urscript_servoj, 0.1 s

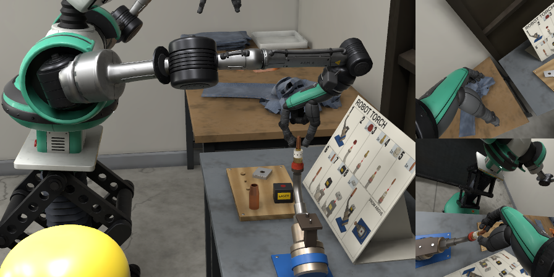R joints 111 26 -120 37 142 -115 -134, 538 -272 286, -1 0 -100, -83 56 1, 15, tips 15 32 124, 24 62 125, 6 62 126, -10 40 66, -21 39 59. L joints 66 74 -13 107 79 -105 20, 433 400 463, 0 0 -100, -100 0 0, 96, tips 15 12 123, 21 -106 124, 4 -106 125, -13 -107 122, -28 -104 102. Torso joints 268. Base. Camera 242 -1446 777, 7 92 -38, 100 -9 -2
servoj([1.9296, 0.4582, -2.0963, 0.6454, 2.4786, -2.0148, -2.3417]) # right
rq_move(215) # right
set_thumb([0.015, 0.032, 0.124]) # right
set_index([0.024, 0.062, 0.125]) # right
set_middle([0.006, 0.062, 0.126]) # right
set_ring([-0.010, 0.040, 0.066]) # right
set_little([-0.021, 0.039, 0.059]) # right
servoj([1.1524, 1.2836, -0.2190, 1.8622, 1.3714, -1.8327, 0.3556]) # left
rq_move(0) # left
set_thumb([0.015, 0.012, 0.123]) # left
set_index([0.021, -0.106, 0.124]) # left
set_middle([0.004, -0.106, 0.125]) # left
set_ring([-0.013, -0.107, 0.122]) # left
set_little([-0.028, -0.104, 0.102]) # left
set_torso([0.268])
set_base([0.000, 0.000, 0.0000])

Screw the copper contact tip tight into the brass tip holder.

servoj([1.9625, 0.4442, -2.1938, 0.6539, 2.5408, -2.0018, -2.3952]) # right
rq_move(214) # right
set_thumb([0.014, 0.032, 0.124]) # right
set_index([0.024, 0.061, 0.125]) # right
set_middle([0.006, 0.063, 0.125]) # right
set_ring([-0.010, 0.040, 0.065]) # right
set_little([-0.022, 0.039, 0.059]) # right
servoj([1.1527, 1.2828, -0.2197, 1.8659, 1.3712, -1.8340, 0.3591]) # left
set_base([0.000, 0.000, 0.0001])
